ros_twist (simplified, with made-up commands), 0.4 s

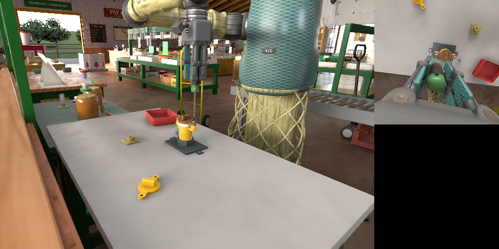R 730 -112 250, 0 0 -100, -55 -84 0, 28. Camera 1374 209 331, -84 -45 -32, -48 88 2

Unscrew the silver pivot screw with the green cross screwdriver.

twist: {linear: {x: -0.001, y: 0.000, z: 0.000}, angular: {x: 0.02, y: 0.00, z: 1.93}}
gripper: {position: 0.015}
